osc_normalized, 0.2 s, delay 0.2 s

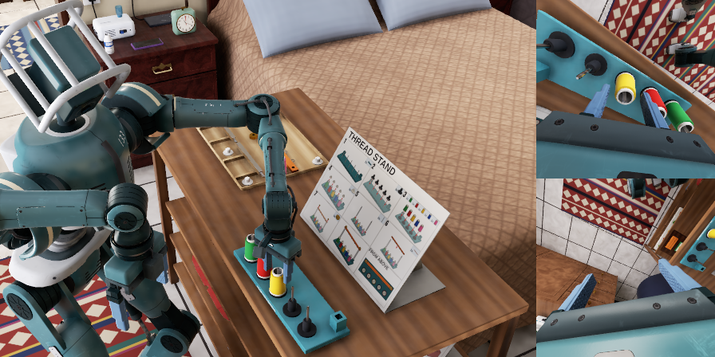R 415 -290 369, 0 0 -100, 0 100 0, 110. L 482 128 89, 0 0 -100, -95 31 0, 54. Base. Camera 953 -899 1220, -35 72 -60, 90 43 0

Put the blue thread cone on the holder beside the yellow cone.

[0.000, 0.000, 0.000, 0.000, 0.000, 0.000, -1.00, -0.130, 0.189, 0.090, 0.000, 0.000, 0.000, 0.01, 0.000, 0.000, 0.000]
